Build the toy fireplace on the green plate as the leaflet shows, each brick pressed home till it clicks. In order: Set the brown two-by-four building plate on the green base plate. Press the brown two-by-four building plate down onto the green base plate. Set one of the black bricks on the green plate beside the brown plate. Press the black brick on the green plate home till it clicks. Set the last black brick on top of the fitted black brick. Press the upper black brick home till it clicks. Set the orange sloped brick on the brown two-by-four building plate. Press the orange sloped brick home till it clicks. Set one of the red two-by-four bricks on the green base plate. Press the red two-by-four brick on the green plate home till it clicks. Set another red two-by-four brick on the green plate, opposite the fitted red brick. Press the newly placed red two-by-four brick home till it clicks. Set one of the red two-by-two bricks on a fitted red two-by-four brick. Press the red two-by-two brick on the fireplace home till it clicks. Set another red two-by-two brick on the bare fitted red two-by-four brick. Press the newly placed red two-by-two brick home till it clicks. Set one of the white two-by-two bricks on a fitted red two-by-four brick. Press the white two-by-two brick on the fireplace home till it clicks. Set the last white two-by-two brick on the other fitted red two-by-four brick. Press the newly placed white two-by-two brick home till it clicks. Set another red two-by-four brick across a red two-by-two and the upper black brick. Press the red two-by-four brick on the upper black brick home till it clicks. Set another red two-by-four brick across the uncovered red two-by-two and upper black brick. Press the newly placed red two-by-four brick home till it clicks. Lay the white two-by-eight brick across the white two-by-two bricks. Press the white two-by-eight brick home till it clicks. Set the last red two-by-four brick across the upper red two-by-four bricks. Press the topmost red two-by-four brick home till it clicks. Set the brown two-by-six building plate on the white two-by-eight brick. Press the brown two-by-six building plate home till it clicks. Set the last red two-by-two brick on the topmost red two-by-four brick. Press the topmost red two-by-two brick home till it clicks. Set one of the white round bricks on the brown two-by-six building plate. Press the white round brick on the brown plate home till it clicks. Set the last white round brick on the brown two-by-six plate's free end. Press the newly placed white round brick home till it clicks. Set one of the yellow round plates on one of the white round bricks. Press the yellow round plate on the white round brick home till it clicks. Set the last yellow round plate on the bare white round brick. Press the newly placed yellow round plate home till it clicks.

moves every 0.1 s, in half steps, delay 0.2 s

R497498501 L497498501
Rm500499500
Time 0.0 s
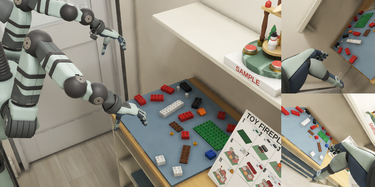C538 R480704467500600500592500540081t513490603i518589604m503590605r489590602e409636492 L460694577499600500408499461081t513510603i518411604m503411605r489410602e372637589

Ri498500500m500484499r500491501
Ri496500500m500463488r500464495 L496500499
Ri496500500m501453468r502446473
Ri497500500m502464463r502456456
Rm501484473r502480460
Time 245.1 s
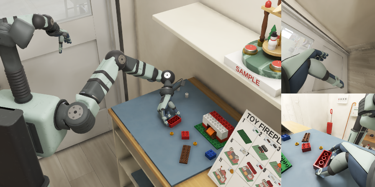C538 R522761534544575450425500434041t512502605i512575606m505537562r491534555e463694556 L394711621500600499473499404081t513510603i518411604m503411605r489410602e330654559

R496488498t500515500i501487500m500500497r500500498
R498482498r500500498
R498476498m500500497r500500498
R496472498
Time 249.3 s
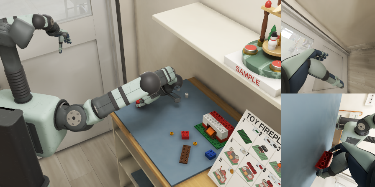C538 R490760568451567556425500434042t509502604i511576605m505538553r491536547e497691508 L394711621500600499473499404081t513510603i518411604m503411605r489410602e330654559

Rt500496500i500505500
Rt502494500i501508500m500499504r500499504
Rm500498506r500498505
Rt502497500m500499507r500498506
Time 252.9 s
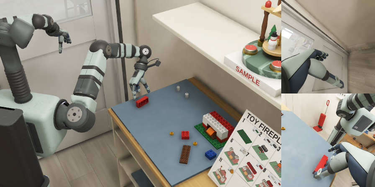C538 R487750571526592470425500434052t512496605i512583605m505537562r492534556e446682557 L394711621500600499473499404081t513510603i518411604m503411605r489410602e330654559

R500498498498500498500
hold
hold
R498506498
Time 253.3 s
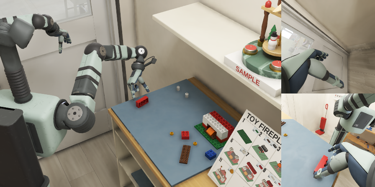C538 R487750571533587463425500434052t512496605i512583605m505537562r492534556e441687560 L394711621500600499473499404081t513510603i518411604m503411605r489410602e330654559

R498510496
R498512496
R498514496
R500524498
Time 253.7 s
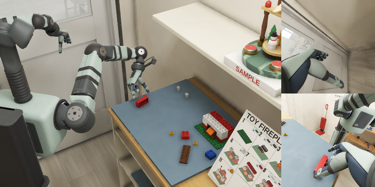C538 R487751571533587463425500434052t512496605i512583605m505537562r492534556e442687560 L394711621500600499473499404081t513510603i518411604m503411605r489410602e330654559

R500532498
R498532498
R498524498
R498514498
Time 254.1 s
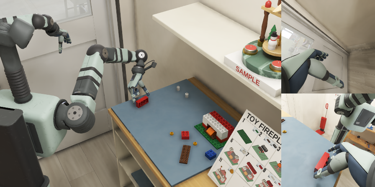C538 R487756571533587463425500434052t512496605i512583605m505537562r492534556e444689561 L394711621500600499473499404081t513510603i518411604m503411605r489410602e330654559

R498506498
R498502496
hold
hold
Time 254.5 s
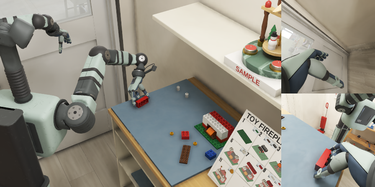C538 R487760571533587463425500434052t512496605i512583605m505537562r492534556e445691561 L394711621500600499473499404081t513510603i518411604m503411605r489410602e330654559

hold
Rt500502499i500495500
Rt500506499i500492500
Rt500508499i500490500
Rt500510500i500494500
Rt500502500i500498500
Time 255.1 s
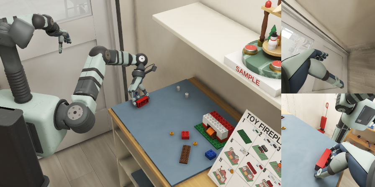C538 R487760571533587463425500434047t513498605i512578605m505537562r492534556e445691561 L394711621500600499473499404081t513510603i518411604m503411605r489410602e330654559

Rt501506501i501493501r500500499
Rt501511500i501487500m500500497r500500497
Rt501516500i501483499
R498496498t500516500
R498490498t500517500m500500497r500500498
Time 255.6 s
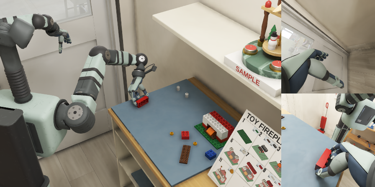C538 R487760571533587463425500434041t513502604i513574605m505537562r492534555e445691561 L394711621500600499473499404081t513510603i518411604m503411605r489410602e330654559

R498482498r500500498
R498476498m500500497r500500498
R498472498
R498470498t501517500m500500498r500500498
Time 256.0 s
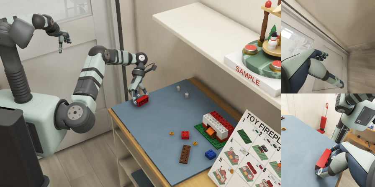C538 R487758571533587463424500434040t512502604i512573605m505537558r492534552e445690561 L394711621500600499473499404081t513510603i518411604m503411605r489410602e330654559

R500476496502500502500
R502488492508500508500m500500498r500500498
R506496486518500516500
R512498480530500526500
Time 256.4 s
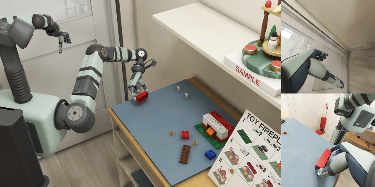C538 R487753571532587463425500434040t512502605i512573605m505537555r492534550e443688560 L394711621500600499473499404081t513510603i518411604m503411605r489410602e330654559

R516498476540500536500m500501498r500501499
R516500474546500542500
R516500472548500544500
R516500472548500544500
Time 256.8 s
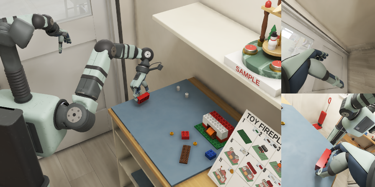C538 R489752568515597483425500434040t512502605i512573605m505537554r492534549e457678550 L394711621500600499473499404081t513510603i518411604m503411605r489410602e330654559

R516500474548502544500r500501499
R514502474548502544500
R514502476548500542500
R512502476544500538500
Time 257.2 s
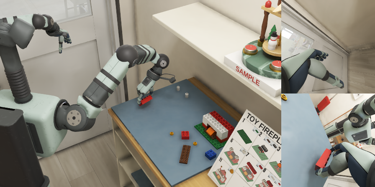C538 R492752564483597520425500434041t512502605i512573605m505538552r492535548e479674527 L394711621500600499473499404081t513510603i518411604m503411605r489410602e330654559

R508502482534500530500
R504502488524500520500
R502502492512500512500
R498502496
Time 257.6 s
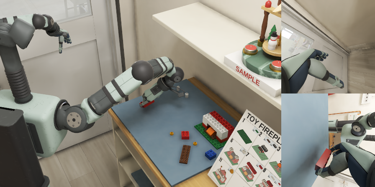C538 R494753560458577548425500434041t512502605i512573605m505538552r492536547e492681510 L394711621500600499473499404081t513510603i518411604m503411605r489410602e330654559

R498504498
R498504498
R498510498
R496522498
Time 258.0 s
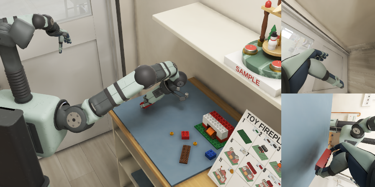C538 R495753560454572552425500434041t512502605i512573605m505538552r492536547e493683508 L394711621500600499473499404081t513510603i518411604m503411605r489410602e330654559

R498526498502500500500
R498520498
R498514498
R496510498
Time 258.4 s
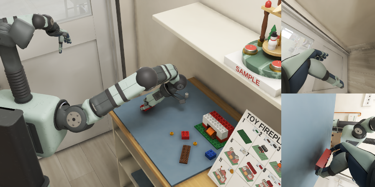C538 R495758560454572553425500434041t512502605i512573605m505538552r492536547e495686508 L394711621500600499473499404081t513510603i518411604m503411605r489410602e330654559

hold
hold
R496502502
hold
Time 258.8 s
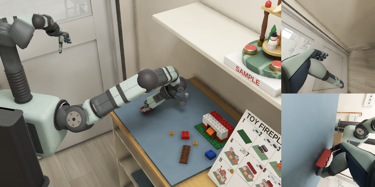C538 R495760559454571553425501434041t512502605i512573605m505538552r492536547e495687508 L394711621500600499473499404081t513510603i518411604m503411605r489410602e330654559

hold
Rt501508500i501492500
Rt501500500i500500501
Rt500499500i500501500
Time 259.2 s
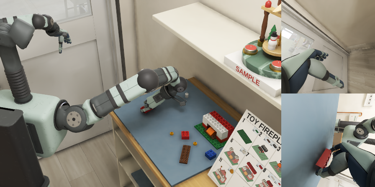C538 R495760559454571553425501434041t512502605i512573605m505538552r492536547e496687508 L394711621500600499473499404081t513510603i518411604m503411605r489410602e330654559

hold
Rt500499500i500500499
Rt500499500i500501500
Rt500495500i500505500
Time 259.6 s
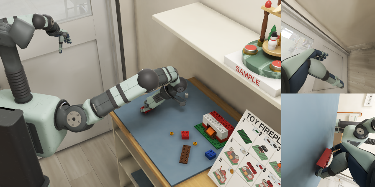C538 R495760560454571553425501434043t512501604i512575605m505538552r492536547e496688508 L394711621500600499473499404081t513510603i518411604m503411605r489410602e330654559

Rt500492499i500510500m500499504r500499504
Rt501493500m500499505r500498505
Rt501497500i501504500m500500505r500498506
Rt501501500m500500505r500499505
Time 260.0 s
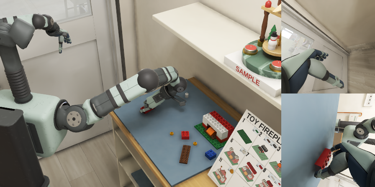C538 R495760560454571553425500434048t512497604i512579605m505538552r492536547e496688508 L394711621500600499473499404081t513510603i518411604m503411605r489410602e330654559

Rm500500505
R496494498t500501500m500499504
R498486498
R498476498
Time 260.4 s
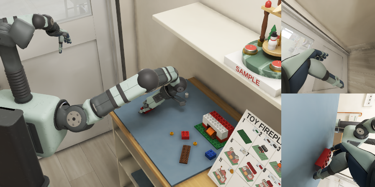C538 R495760560454572553425500434054t513494604i513585605m505537560r492533555e496688508 L394711621500600499473499404081t513510603i518411604m503411605r489410602e330654559

R498466498
R496470498494500496500
R496480500488500488500
R496488502474500476500
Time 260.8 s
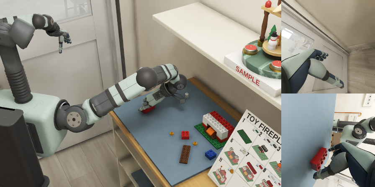C538 R495757560454571553425501434054t513494604i513585605m505536562r492534555e494685508 L394711621500600499473499404081t513510603i518411604m503411605r489410602e330654559

R494488502458500462500
R492486504446500452500
R490484506444500450500
R492488506452500456500
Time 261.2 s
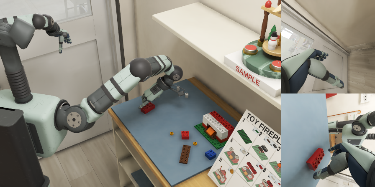C538 R495753560468587537425500434054t513494604i513585605m505536562r492534555e487677516 L394711621500600499473499404081t513510603i518411604m503411605r489410602e330654559

R494492502468500470500
R498496500482500484500
hold
R498498498
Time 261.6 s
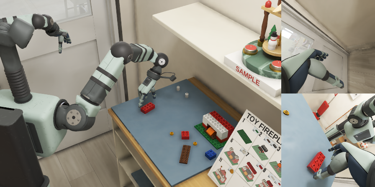C538 R494751560497600504425500434054t513494604i513585605m505536562r492534555e471672535 L394711621500600499473499404081t513510603i518411604m503411605r489410602e330654559

hold
hold
Rm500500501
Rt500499500i502501500m499501510
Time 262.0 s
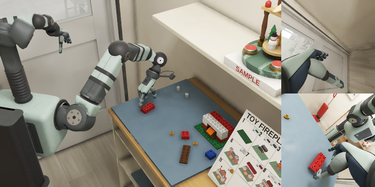C538 R494751560500600501425500434054t513494604i513585605m505536562r492534555e469673537 L394711621500600499473499404081t513510603i518411604m503411605r489410602e330654559

Rt500497500i505503500m499508527
Rt500496499i506504499m499532539
Ri505503499m501550531
Rm501540516
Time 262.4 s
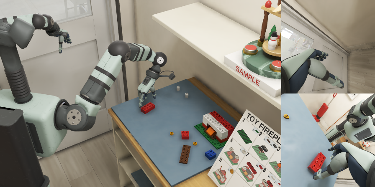C538 R494751560500600501425500434056t513493604i515586605m504537574r492534555e469673537 L394711621500600499473499404081t513510603i518411604m503411605r489410602e330654559

Rm501524502
Rm500511500
Rm500506500
hold
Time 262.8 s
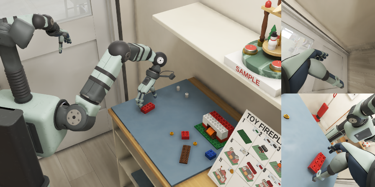C538 R494751560500600501425500434081t513490603i520589604m505584605r492534555e469673537 L394711621500600499473499404081t513510603i518411604m503411605r489410602e330654559

hold
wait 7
R498498498500498498500t500502501i500499501
R498498498500488500500t500508501i500492501m500496500
R498498498500474500500t500512501i500488501m500493500
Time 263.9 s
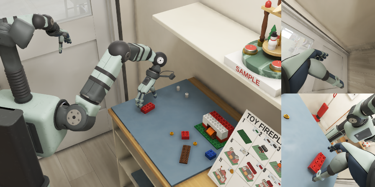C538 R494751560500600501425500434081t513490603i520589604m505589605r492534555e469673537 L394711621500600499473499404081t513510603i518411604m503411605r489410602e330654559

R496498498500450500500t500511501i500487501m500490500
R496498500498428500500t500508500i500489500m500489500
R496498500498414502500i500489500m500489500
R496498500500406502500t500503498i500496500m500489500
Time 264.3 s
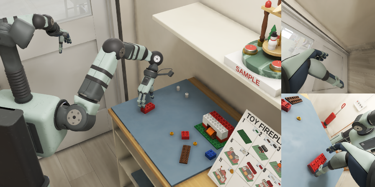C538 R494751560500600501446501416064t513502606i520576605m505581605r492534555e464671540 L394711621500600499473499404081t513510603i518411604m503411605r489410602e330654559

R498498500500404502500t500506499i500496500m500495500
R498496498500404500500t500505500m500495500
R496498500500410500500t500505500m500496500e430474491
R496498500500418500500t500504500i500498500m500497500
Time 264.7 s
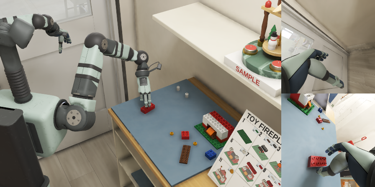C538 R494752560500600500514501401050t513507604i520569605m505570605r492534555e447667545 L394711621500600499473499404081t513510603i518411604m503411605r489410602e330654559

R498498500500442500500t501515498i500492499m500493498r500500499
R500500500500464500500t500502500i500499500m500499500r500500501
R500500498500482500500m500501500
Rr500500501
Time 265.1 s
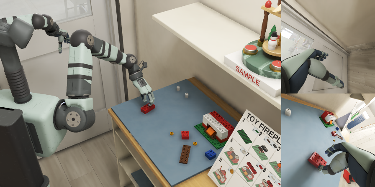C538 R494751561500600501563500422035t513516604i520563605m505564604r492534555e434661541 L394711621500600499473499404081t513510603i518411604m503411605r489410602e330654559

Ri500502500
hold
R498502498
R500522498500502500500
R500540496498502502500
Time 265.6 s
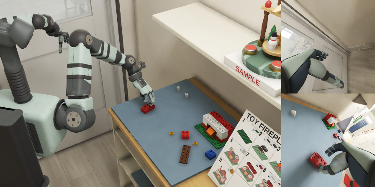C538 R494752561500600501566500425041t513512604i520566605m505567605r492534556e433661540 L394711621500600499473499404081t513510603i518411604m503411605r489410602e330654559

R500538496
R500526498
R500512498
R498502496
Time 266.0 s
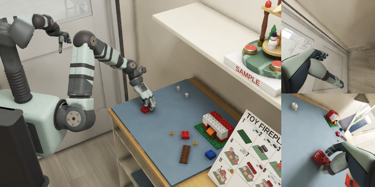C538 R494759560499600500566500425042t513512604i520567605m505567605r492534556e436663543 L394711621500600499473499404081t513510603i518411604m503411605r489410602e330654559

hold
hold
hold
hold
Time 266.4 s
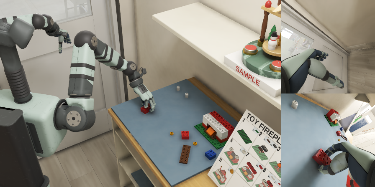C538 R494760560500600500566500425042t513512604i520567605m505567605r492534556e437664544 L394711621500600499473499404081t513510603i518411604m503411605r489410602e330654559

R500500500
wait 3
Rt500504500i500497500m500497500
Rt500507500i500493500m500493500
Rt500510500i500490500m500490500
Rt500511500i500489500m500489500
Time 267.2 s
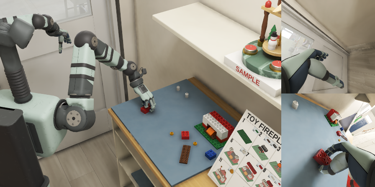C538 R494760560500600500566500425039t513514604i520565605m505565605r492534556e437664544 L394711621500600499473499404081t513510603i518411604m503411605r489410602e330654559

Rt500501500i500499500m500499500
Rt501508498i500497499m500498498r500500498
Rt502516495i499494498m500495497
Rt502518495i499493498m500493497r500500497
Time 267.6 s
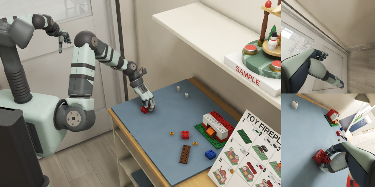C538 R494760560500600500566500424028t512518605i520559606m505559606r492534556e437664544 L394711621500600499473499404081t513510603i518411604m503411605r489410602e330654559

R500494498t501518495i499490497m500490497
R504488496500498500500r500500498
R518476488500490500500r500500498
R536464478502480500500r500500498
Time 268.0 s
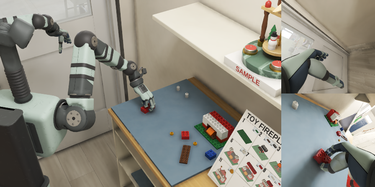C538 R495760560500600500566500425026t513520604i520559605m506559605r492534553e437664544 L394711621500600499473499404081t513510603i518411604m503411605r489410602e330654559

R560454465502470500500
R580450453500460500500r500500498
R592448449500454500500
R596448447500452498500
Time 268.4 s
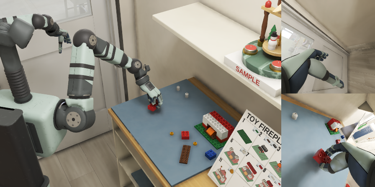C538 R505752555499600500578501438026t513520604i520559605m506559605r492534551e438660539 L394711621500600499473499404081t513510603i518411604m503411605r489410602e330654559

R596452447500450498500t502518495r500501498
R596458447500450500500
R596470447500452500500e562494443
R596484447500452500500e564504455
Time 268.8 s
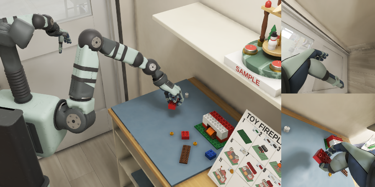C538 R526742543500600501595500470026t513520604i520559605m506559605r492534548e445654527 L394711621500600499473499404081t513510603i518411604m503411605r489410602e330654559

R596492447500450498500r500501499e568516471
R596494449500450498500e574526471
R596496449500450500500e584536465
R596502447500450500500e592546449
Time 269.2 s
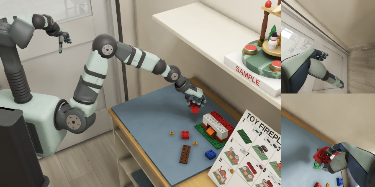C538 R546739533500600501600500502026t513520604i520559605m506559605r492535548e459655517 L394711621500600499473499404081t513510603i518411604m503411605r489410602e330654559

R584508451500456498500e588554447
R568514461500464498500e574556457
R544512476500476500500e554546470
R520510488500488500500
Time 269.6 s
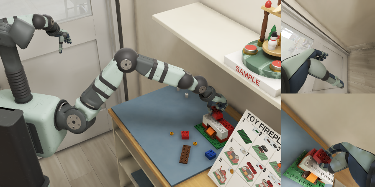C538 R568741521500600500592500540026t513520604i520559605m506559605r492536547e478664507 L394711621500600499473499404081t513510603i518411604m503411605r489410602e330654559

R504504496500496498500
hold
hold
R498498498
